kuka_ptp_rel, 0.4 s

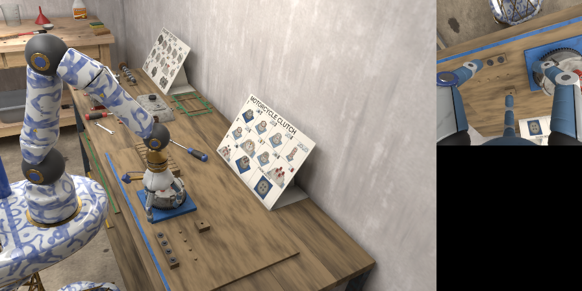R joints 39 7 5 131 -1 42 -71, 326 -182 140, 1 0 -100, 79 61 0, 91, tips 0 -58 147, 45 26 147, -43 25 146. Torso joints 535. Base. Camera -36 -923 919, 51 66 -56, 82 -57 7

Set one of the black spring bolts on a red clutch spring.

PTP_REL {A1 0.58, A2 9.63, A3 -3.34, A4 2.61, A5 0.49, A6 -12.22, A7 7.40}
GRIP(58.0)
SET_thumb({thumb_x 0.0, thumb_y 11.2, thumb_z -0.1})
SET_index({index_x -12.8, index_y -6.9, index_z -14.3})
SET_middle({middle_x 13.4, middle_y -7.6, middle_z -14.2})
